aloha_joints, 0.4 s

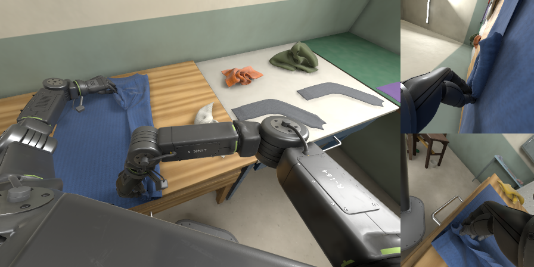R joints 72 -14 -94 98 -97 65 159, 201 223 164, 8 -9 -99, -66 74 -12, 0, tips 13 33 106, 18 45 106, 7 46 107, -11 39 102, -24 40 92. L joints 37 59 -23 42 128 -59 -113, 583 552 165, 61 -2 -80, -53 74 -42, 0, tips 12 -32 105, 19 -42 105, 3 -40 106, -10 -39 103, -23 -40 92. Torso joints 660. Base. Head 14 54. Camera 123 21 639, 56 14 -82, 25 -97 0
[0.654, 1.025, -0.407, 0.732, 2.236, -1.037, -1.966, 0.00, 0.012, -0.032, 0.105, 0.019, -0.042, 0.105, 0.003, -0.040, 0.106, -0.010, -0.039, 0.103, -0.023, -0.040, 0.092, 1.253, -0.250, -1.645, 1.718, -1.700, 1.127, 2.776, 0.00, 0.013, 0.033, 0.106, 0.018, 0.045, 0.106, 0.007, 0.046, 0.107, -0.011, 0.039, 0.102, -0.024, 0.040, 0.092, 0.660, 0.000, 0.000, 0.000, 0.251, 0.951]

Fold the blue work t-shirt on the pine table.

[0.658, 1.020, -0.407, 0.724, 2.234, -1.040, -1.971, 0.00, 0.016, -0.061, 0.090, 0.016, -0.027, 0.098, 0.004, -0.033, 0.102, -0.011, -0.042, 0.103, -0.024, -0.042, 0.092, 1.261, -0.245, -1.648, 1.726, -1.700, 1.137, 2.783, 0.00, 0.017, 0.067, 0.090, 0.016, 0.028, 0.099, 0.004, 0.036, 0.101, -0.011, 0.042, 0.103, -0.024, 0.043, 0.092, 0.660, 0.000, 0.000, 0.000, 0.251, 0.951]
